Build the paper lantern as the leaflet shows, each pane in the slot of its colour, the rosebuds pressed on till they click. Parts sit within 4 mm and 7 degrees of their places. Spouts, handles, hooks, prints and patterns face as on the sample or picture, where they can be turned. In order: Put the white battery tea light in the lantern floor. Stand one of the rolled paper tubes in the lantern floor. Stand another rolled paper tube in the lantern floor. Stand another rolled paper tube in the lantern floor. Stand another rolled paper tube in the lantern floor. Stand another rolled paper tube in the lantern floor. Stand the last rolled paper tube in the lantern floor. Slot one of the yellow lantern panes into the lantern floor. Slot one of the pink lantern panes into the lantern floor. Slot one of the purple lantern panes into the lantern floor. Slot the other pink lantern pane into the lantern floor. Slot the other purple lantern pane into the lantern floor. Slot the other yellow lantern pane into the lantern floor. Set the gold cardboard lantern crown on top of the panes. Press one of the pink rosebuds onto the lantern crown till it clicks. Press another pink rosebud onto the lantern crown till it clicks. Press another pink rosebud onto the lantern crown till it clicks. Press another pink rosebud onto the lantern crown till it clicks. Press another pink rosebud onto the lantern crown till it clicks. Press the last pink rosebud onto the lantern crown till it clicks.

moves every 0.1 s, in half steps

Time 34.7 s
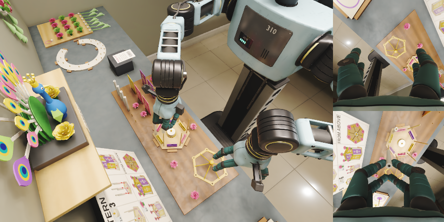C556 R506633331500600501558499582006t518490630i519512630m481506629r481493628e518586406 L558634293500600500402500517112t519566631i519434631m481434631r481566631e634585287

R501522504
R501524504
R501528504
R501536504
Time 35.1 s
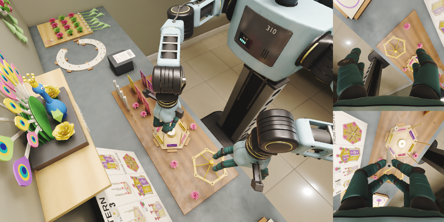C556 R506637331501600501558499582006t518490630i519512630m481506629r481493628e518589406 L558634293500600500402500517112t519566631i519434631m481434631r481566631e634585287

R501556504
R501578504
R501596504
R502602502
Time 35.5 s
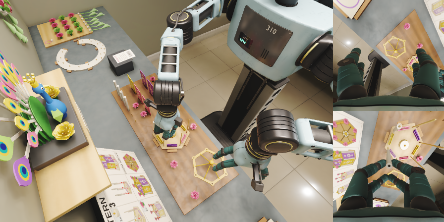C556 R506649331501600501558498582006t518490630i519512630m481506629r481493628e518594406 L558634293500600500402500517112t519566631i519434631m481434631r481566631e634585287

R501594504500500500500
R501578504
R501556504
R501538504
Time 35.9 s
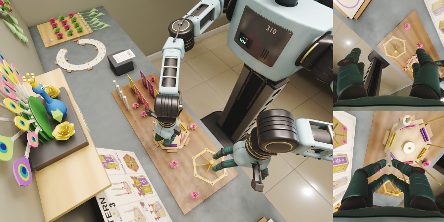C556 R506665331501600502558498582006t518490630i519512630m481506629r481493628e520601405 L558634293500600500402500517112t519566631i519434631m481434631r481566631e634585287

R501520504i500487494
hold
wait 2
R501496504t500505498i500491496m500496498r500504498
R502494502t500502499i500497499m500499499r500501499
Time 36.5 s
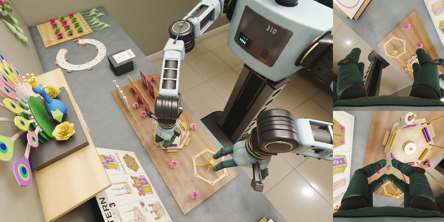C556 R506667331501600501558498582006t518490630i519512630m481506629r481493628e520602405 L558634293500600500402500517112t519566631i519434631m481434631r481566631e634585287

R502488502t500499500i500501500m500501500r500499500
R501478504t500497500i500503500m500503500r500497500
R499456508t500495500i500505500m500505500r500495500
R494436513t500492500i500508500m500510501r500492501
